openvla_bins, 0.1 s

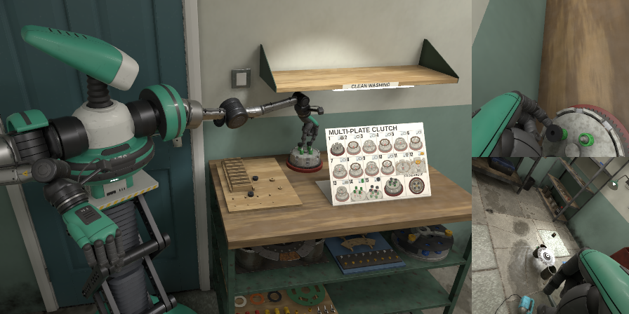R -250 218 741, 10 93 36, 80 14 -58, 5, tips 15 32 125, 16 61 126, 7 43 74, -10 40 66, -21 39 59. L 335 -73 1696, -16 93 32, -74 10 -67, 28, tips 15 -19 124, 14 -79 125, 6 -43 74, -10 -40 66, -22 -39 59. Base. Camera 801, 0 -90 -44

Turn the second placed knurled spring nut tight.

128 128 128 128 128 128 13 128 128 128 128 128 128 128 128 128 128 128 128 128 128 128 129 130 125 128 128 128 69 128 128 128 128 128 128 128 128 128 128 128 128 128 128 128 128 128 128
